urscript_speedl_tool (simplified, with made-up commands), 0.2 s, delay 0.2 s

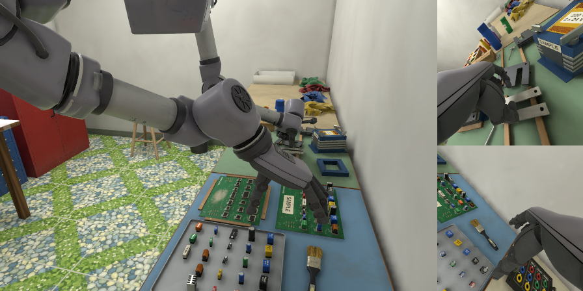R 112 316 434, 0 100 0, 100 0 -1, 96, tips 15 -12 123, 26 105 124, 5 106 125, -16 106 122, -40 102 103. L 299 505 1155, 1 100 3, -3 3 -100, 17, tips 16 -24 109, 23 -69 110, 5 -43 74, -11 -40 66, -27 -38 59. Base. Camera 1316, -1 40 92, 100 2 0

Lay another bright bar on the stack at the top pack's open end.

right: speedl(in_tool([0.000, 0.000, 0.000, 0.00, 0.00, 0.00]), a=5)
right: rq_move(0)
right: set_thumb([0.000, 0.000, 0.000])
right: set_index([0.000, 0.000, 0.000])
right: set_middle([0.000, 0.000, 0.000])
right: set_ring([0.000, 0.000, 0.000])
right: set_little([0.000, 0.000, 0.000])
left: speedl(in_tool([0.002, 0.002, 0.040, 0.00, 0.00, 0.00]), a=5)
left: rq_move(210)
left: set_thumb([0.000, 0.000, 0.000])
left: set_index([0.000, 0.000, 0.000])
left: set_middle([0.000, 0.000, 0.000])
left: set_ring([0.000, 0.000, 0.000])
left: set_little([0.000, 0.000, 0.000])
set_base([0.000, 0.000, 0.00])
